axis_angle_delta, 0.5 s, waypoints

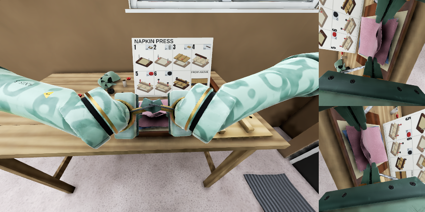R 507 -53 96, 70 13 -71, 71 -1 70, 2. L 508 55 94, 70 -15 -70, -71 1 -71, 2. Base. Head -3 41. Camera 245 -4 362, 75 -4 -66, -5 -100 0

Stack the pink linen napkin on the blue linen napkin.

right position: -0.9 -0.1 -1.4; rotation: -0.07 0.06 -1.00 0.4; gripper: 0.0
left position: -0.9 0.0 -1.3; rotation: -0.06 0.04 -1.00 0.5; gripper: 0.0
base: 0.0 0.0 0.0
